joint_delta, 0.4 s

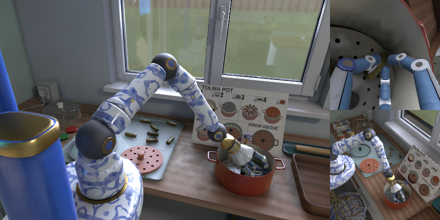R joints 17 60 -34 103 41 -15 72, 414 -504 43, 10 -76 -64, -82 -43 38, 15, tips 0 -17 146, 12 7 145, -14 8 146. Torso joints 556. Base. Camera -427 -357 702, 85 27 -45, 30 -95 1

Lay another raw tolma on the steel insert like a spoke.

R504501505501497496501517t500493500i508505501m493503500
